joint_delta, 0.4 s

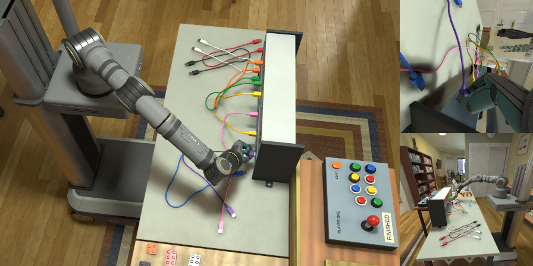R joints 45 79 23 46 -142 -70 3, 592 -183 89, 74 17 -65, -22 98 0, 0, tips 22 38 101, 12 56 106, 6 38 53. Torso joints 583. Base. Camera 491 -824 1262, -6 51 -86, 99 12 0

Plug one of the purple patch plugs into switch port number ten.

R479535498433502488520500t495522488i507463481m500500499
